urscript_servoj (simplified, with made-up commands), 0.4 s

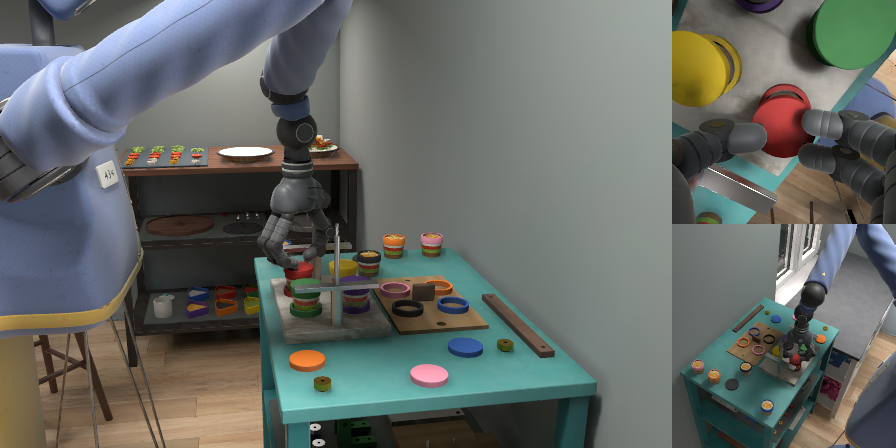R joints 122 20 -113 135 -61 14 -13, 499 -10 87, 0 0 -100, -82 -58 0, 26, tips 0 -25 158, 15 23 159, -15 23 160. Torso joints 616. Base. Camera 454 -1282 530, 9 96 -27, 100 -9 0
servoj([2.1335, 0.3456, -1.9772, 2.3525, -1.0639, 0.2362, -0.2259])
rq_move(212)
set_thumb([0.000, -0.025, 0.158])
set_index([0.015, 0.023, 0.159])
set_middle([-0.015, 0.023, 0.160])
set_torso([0.616])
set_base([0.000, 0.000, 0.0000])

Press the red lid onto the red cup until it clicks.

servoj([2.1146, 0.3351, -2.0008, 2.3494, -1.0517, 0.2036, -0.2286])
rq_move(209)
set_index([0.015, 0.024, 0.160])
set_middle([-0.015, 0.025, 0.160])
set_base([0.000, 0.000, -0.0003])
